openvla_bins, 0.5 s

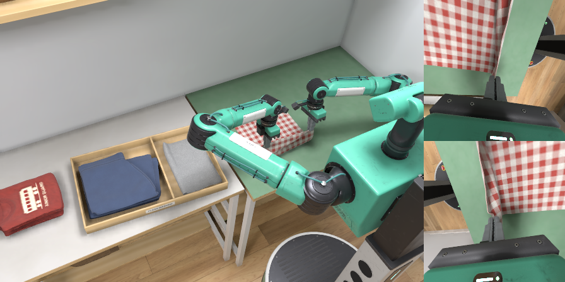R 441 -60 1728, 4 74 67, -44 -59 68, 2. L 235 15 1657, 4 74 67, 44 59 -68, 2. Base. Camera 2166, 3 -64 -76

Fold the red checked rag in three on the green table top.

110 103 159 97 139 117 0 110 103 160 97 139 118 0 128 128 128
